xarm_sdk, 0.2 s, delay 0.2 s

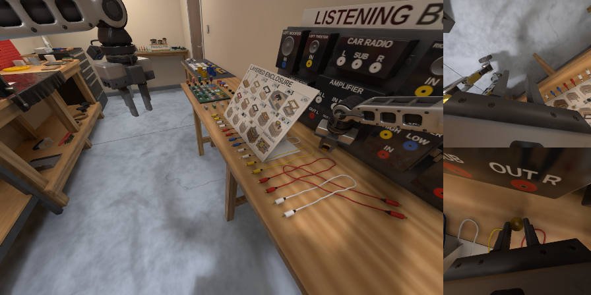R 587 -427 916, 27 -25 -93, -67 -75 0, 26. L 521 229 1115, 0 0 -100, 83 -56 0, 34. Base. Head 0 40. Camera 125 0 1303, 76 0 -64, 0 -100 0
right.set_servo_cartesian([586.6, -426.7, 916.0, 179.8, -21.6, -41.7])
right.set_gripper_position(202)
left.set_servo_cartesian([520.8, 228.8, 1115.0, -179.9, 0.0, 56.0])
left.set_gripper_position(262)
base.move(0.0, 0.0, 0.0)
head.move(-0.1, 40.1)

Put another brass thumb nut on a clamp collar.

right.set_servo_cartesian([534.0, -381.1, 1002.7, 179.5, -19.1, -27.1])
right.set_gripper_position(9)
left.set_servo_cartesian([520.5, 228.8, 1115.3, -179.9, 0.0, 56.0])
base.move(-0.1, 0.0, 0.0)
